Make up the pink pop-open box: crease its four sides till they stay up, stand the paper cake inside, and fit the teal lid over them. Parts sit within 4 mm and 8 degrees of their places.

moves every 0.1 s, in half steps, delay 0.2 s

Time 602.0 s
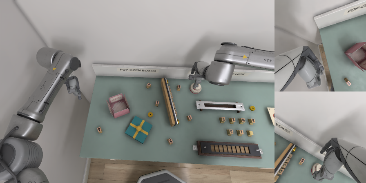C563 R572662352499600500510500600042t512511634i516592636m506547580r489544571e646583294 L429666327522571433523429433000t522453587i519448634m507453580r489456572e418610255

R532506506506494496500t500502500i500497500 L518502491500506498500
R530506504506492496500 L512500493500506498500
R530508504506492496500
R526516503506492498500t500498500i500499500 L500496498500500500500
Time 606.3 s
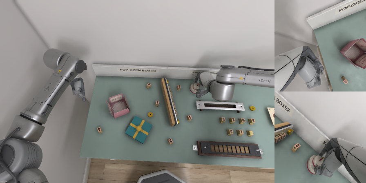C563 R584685355504599513493487599021t514524634i516577636m507547579r489544570e654594292 L434667326518571432518429432000t522453587i519448634m507453580r489456572e417611255

Rm500500497
hold
R500494496
R500478494500502500500
R499454490500504500500
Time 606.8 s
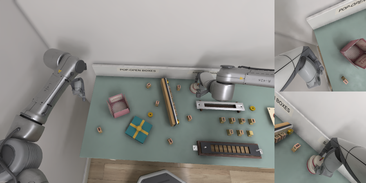C563 R584685355504599513493487599021t514524634i516576635m507547574r489545566e654594292 L434667326518571432518429432000t522453587i519448634m507453580r489456572e417611255

R493428484500506500500
R485410479500508500500
R461412474500510500500
R437428471500510498500
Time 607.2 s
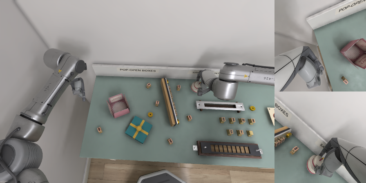C563 R584676354504599514496487599021t514525634i516576635m507547574r489545566e655590290 L434667326518570431518429432000t522453587i519448634m507453580r489456572e417611254

R413450469500508498500e430472538
R403468471498508500500
R399478473498508500500
R399484473500508500500
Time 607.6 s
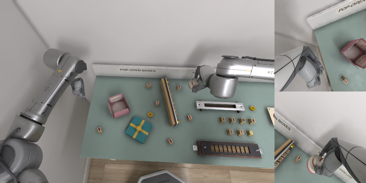C563 R572662348505599514502486599021t514525634i516576635m507547574r489545566e648583293 L434667326518571432518429432000t522453587i519448634m507453580r489456572e418611255

R399490471500508500500
R397492473500508500500
R397496473500508500500
R399498473500508500500
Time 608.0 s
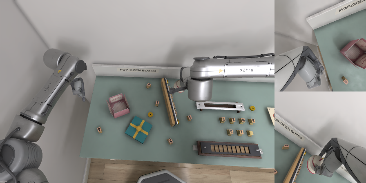C563 R551658343506599513508487599021t514525634i516576635m507547574r489545566e628581302 L434667326518571431518429432000t522453587i519448634m507453580r489456572e417610255

R399498475502508500500
R399498475502508500500
R399500475500508500500
R401500475500508500500
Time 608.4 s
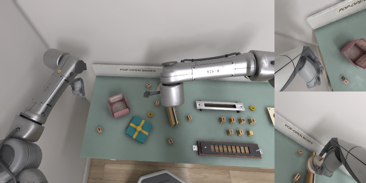C563 R529658338507599512515487598021t514525634i516576635m507547574r489545566e605582307 L433667326518571432518429432000t522453587i519448634m507453580r489456572e417610254

R401500475500508502500
R401500475502506502500
R401500475502506500500t500504500r500500499
R401500475502508500500t500504500
